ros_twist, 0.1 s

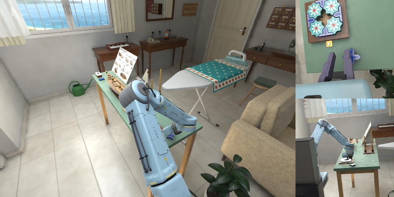R 464 -279 71, 62 6 -78, 9 -100 0, 23. Base. Camera 15 139 722, 70 -42 -58, -51 -86 0

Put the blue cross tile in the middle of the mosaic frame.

twist: {linear: {x: -0.093, y: -0.055, z: -0.029}, angular: {x: -0.01, y: 0.06, z: -0.64}}
gripper: {position: 0.023}
cmd_vel: {linear: {x: 0.000, y: 0.000}, angular: {z: 0.00}}
